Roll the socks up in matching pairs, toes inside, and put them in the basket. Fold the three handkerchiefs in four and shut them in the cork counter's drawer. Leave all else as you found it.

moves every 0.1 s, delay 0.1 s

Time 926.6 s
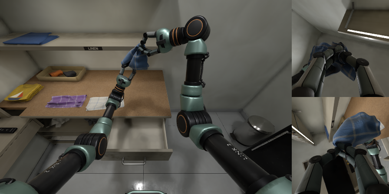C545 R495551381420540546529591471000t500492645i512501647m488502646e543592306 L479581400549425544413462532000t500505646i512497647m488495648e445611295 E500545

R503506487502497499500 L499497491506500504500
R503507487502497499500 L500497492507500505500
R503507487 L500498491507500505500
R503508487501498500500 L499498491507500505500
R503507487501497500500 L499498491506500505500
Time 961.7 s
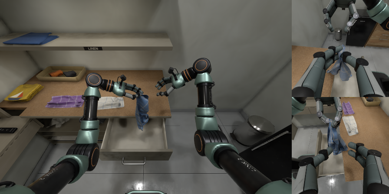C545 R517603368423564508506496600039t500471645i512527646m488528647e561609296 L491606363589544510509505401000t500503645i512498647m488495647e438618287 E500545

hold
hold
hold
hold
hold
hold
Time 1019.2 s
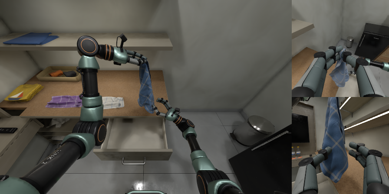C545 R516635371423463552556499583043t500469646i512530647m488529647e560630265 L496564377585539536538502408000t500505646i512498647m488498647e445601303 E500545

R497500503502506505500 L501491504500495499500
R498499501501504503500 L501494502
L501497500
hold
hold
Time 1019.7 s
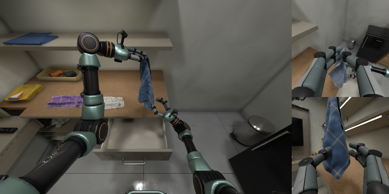C545 R515635372429458556562500578043t500469646i512530647m488529647e557630265 L496561379583538540543501410000t500505646i512498647m488498647e447599304 E500545

hold
hold
hold
hold
hold
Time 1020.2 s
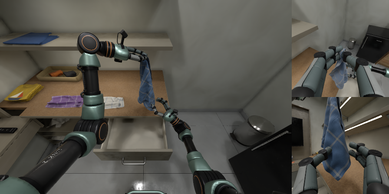C545 R516635372429458556562500578043t500469646i512530647m488529647e557630265 L496561379583538540543501410000t500505646i512498647m488498647e447599304 E500545

hold
hold
hold
hold
hold
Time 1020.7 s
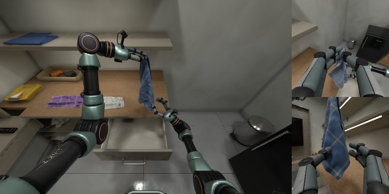C545 R516635372429458556562500578043t500469646i512530647m488529647e557630265 L496561379583538540543501410000t500505646i512498647m488498647e447599304 E500545

hold
hold
hold
hold
hold
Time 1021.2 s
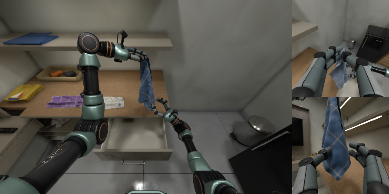C545 R516635372429458556562500578043t500469646i512530647m488529647e557630265 L496561379583538540543501410000t500505646i512498647m488498647e447599304 E500545

hold
hold
hold
hold
R504498499500497499500t500496500i500503500m500504500 L499500496501503499500
R508498498499495497500t500488500i500512500m500512500 L497501493501505499500
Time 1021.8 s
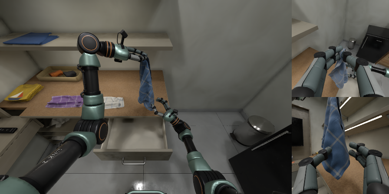C545 R516635372429458556562500579043t500469646i512530647m488529647e557630265 L496561379584538540543501410000t500505646i512498647m488498647e447599304 E500545

R510498498498494496500t500480500i500520500m500520500 L496502492500506500500
R510498497498494496500t500481500i500520500m500520500 L497502492500507500500
R510497498499494496500 L498502492501507499500
R510498498499493496500 L497502492501507499500
R509498498498493496500 L497502492500507500500
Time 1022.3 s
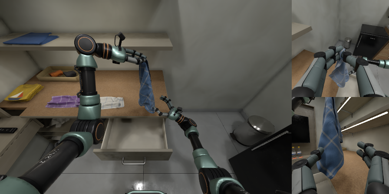C545 R521635372419465548552498586088t500447646i512552647m488552647e564629268 L495563375589536529531502405000t500504646i512498647m488498647e442600304 E500545

R508498497498494497500 L497502492500507500500
R505498498498494496500 L498502491501507499500
R501498498499494496500 L499502491501507499500
R499498499499494496500 L500502491500507500500
R498499499498494497500 L500502492500507500500
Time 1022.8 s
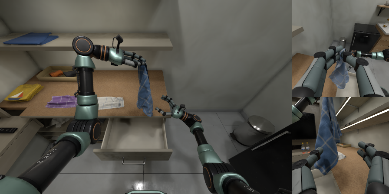C545 R523635371413472540543498590089t500447646i512553647m488553647e567627271 L494564372592536519520502402000t500504646i512498647m488498647e440600304 E500545

R498498499498494496500 L500502492501507499500
R499498499498494496500 L499502491501507499500
R499498499499494496500 L499502491501507500500
R498498499499493496500 L500502491500507500500
R498499498498493496500 L500502491500507499500t500473483
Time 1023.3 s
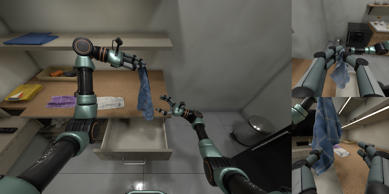C545 R522635371407479531532498595089t500446646i512553647m488553647e569625276 L494566367593535508507503400000t500504646i512498647m488498647e439600304 E500545

R499498499498494496500 L500502492501507499500
R499499499498494496500 L499502492501507500500
R499498499499494497500 L500501492500506500500
R499499498 L500500494500504500500
R499499498500499499500
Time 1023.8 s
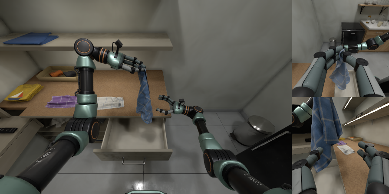C545 R522635371403485521521500598089t500446646i512553647m488553647e569620282 L494567363594534497496503400000t500504646i512498647m488498647e439599305 E500545

hold
hold
hold
hold
hold
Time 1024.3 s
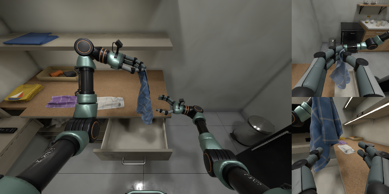C545 R521635370403486521521500598089t500446646i512553647m488553647e569621282 L494567363594534497495503400000t500504646i512498647m488498647e439599305 E500545

R499498499
hold
hold
hold
hold
hold
